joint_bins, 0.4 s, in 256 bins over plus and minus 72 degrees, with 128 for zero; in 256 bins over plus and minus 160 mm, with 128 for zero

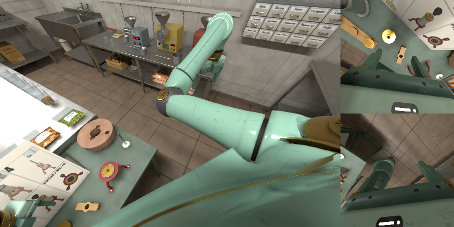R joints 70 -23 56 104 34 162 37, 430 -373 350, 0 0 -100, 0 -100 0, 110. L joints 62 89 -99 131 82 -73 135, 245 379 155, 0 -1 -100, 91 -42 0, 80. Torso joints 452. Base. Camera 100 -33 683, 55 -27 -79, -44 -90 0

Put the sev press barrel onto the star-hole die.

128 128 128 128 128 128 128 255 130 153 116 121 127 150 116 186 128 128 128 128
